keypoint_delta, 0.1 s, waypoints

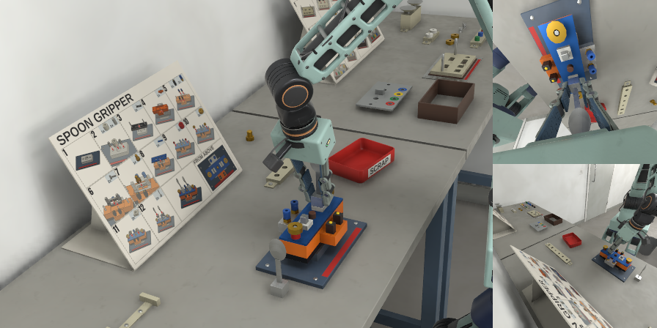R 83 703 1140, 17 94 30, -87 0 49, 23. Base. Camera 814, -4 48 87, 100 8 0

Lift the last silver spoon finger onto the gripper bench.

R500495500493500504507500496 B500500500
